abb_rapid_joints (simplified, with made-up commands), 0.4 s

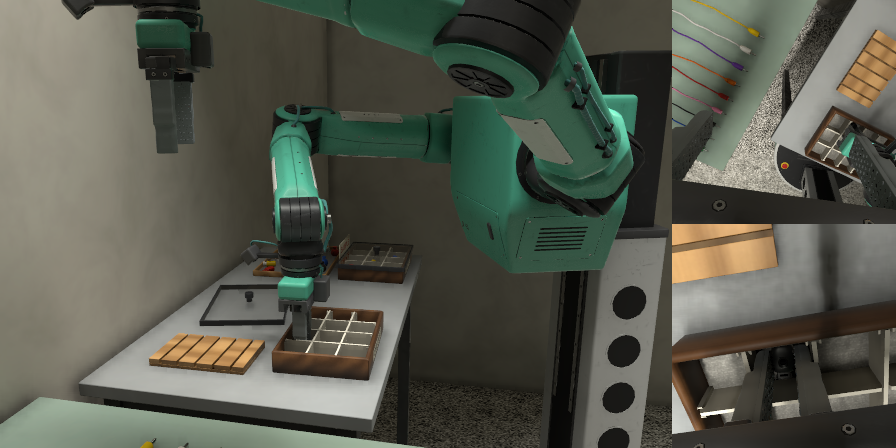R joints 95 -2 -108 92 -85 71 108, 478 134 20, 0 0 -100, -29 -96 0, 18. L joints 124 46 -103 79 111 -106 34, 622 343 374, 0 0 -100, 0 -100 0, 110. Torso joints 555. Camera 508 1000 419, -10 -97 -22, -99 10 -1
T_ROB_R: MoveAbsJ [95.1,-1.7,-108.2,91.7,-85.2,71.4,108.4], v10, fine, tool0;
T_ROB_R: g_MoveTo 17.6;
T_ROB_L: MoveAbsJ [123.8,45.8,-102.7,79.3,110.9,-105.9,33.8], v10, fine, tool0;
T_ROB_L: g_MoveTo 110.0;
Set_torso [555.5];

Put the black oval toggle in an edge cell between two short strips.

T_ROB_R: MoveAbsJ [94.9,-1.8,-108.3,91.6,-85.2,71.4,108.9], v10, fine, tool0;
T_ROB_R: g_MoveTo 32.6;
